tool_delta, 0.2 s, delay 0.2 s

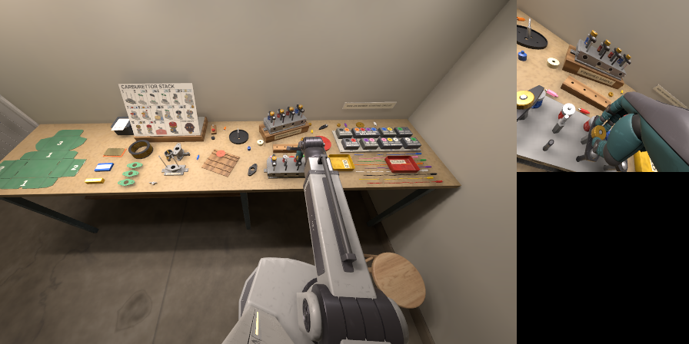R 218 704 595, -2 100 -1, 19 2 98, 17, tips 15 32 121, 24 63 122, 6 63 122, -8 28 65, -17 31 57. Base. Camera 1679, 0 82 58, 100 0 0

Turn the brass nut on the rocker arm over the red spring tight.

R500500500498499595485t503518493i499493498m500491497r500500499l500500501 B500500500
